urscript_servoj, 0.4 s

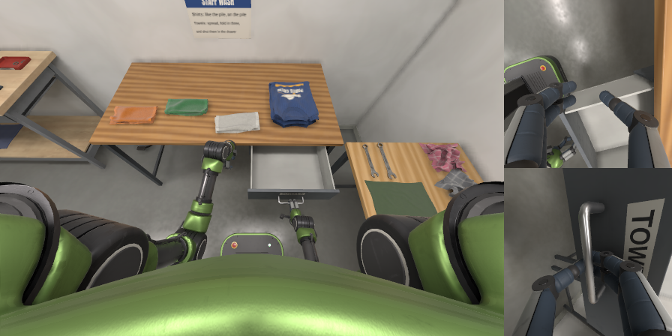R joints 3 -30 93 1 -46 -4, 357 -229 701, 83 0 -56, 56 0 83, 0, tips 0 -7 143, 12 7 145, -12 6 145. L joints -13 0 110 6 -67 170, 520 107 902, 5 0 -100, 92 -39 5, 34, tips 0 26 146, 12 -25 147, -12 -25 146. Torso joints 678. Base. Head 0 63. Camera 98 -1 1663, 45 0 -89, 0 -100 0
servoj([0.0610, -0.5272, 1.6171, 0.0231, -0.8093, -0.0704]) # right
rq_move(255) # right
set_thumb([0.000, -0.007, 0.143]) # right
set_index([0.012, 0.007, 0.145]) # right
set_middle([-0.012, 0.006, 0.145]) # right
servoj([-0.2334, -0.0060, 1.9160, 0.1039, -1.1699, 2.9666]) # left
rq_move(187) # left
set_thumb([0.000, 0.026, 0.146]) # left
set_index([0.012, -0.025, 0.147]) # left
set_middle([-0.012, -0.025, 0.146]) # left
set_torso([0.678])
set_base([0.000, 0.000, 0.0000])
set_head([-0.0016, 1.0994])

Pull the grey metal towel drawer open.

servoj([0.0649, -0.5411, 1.6305, 0.0247, -0.8124, -0.0742]) # right
set_thumb([0.000, -0.008, 0.143]) # right
set_index([0.012, 0.008, 0.145]) # right
set_middle([-0.012, 0.008, 0.146]) # right
servoj([-0.2333, -0.0061, 1.9152, 0.1041, -1.1691, 2.9663]) # left
set_base([0.000, 0.000, -0.0002])
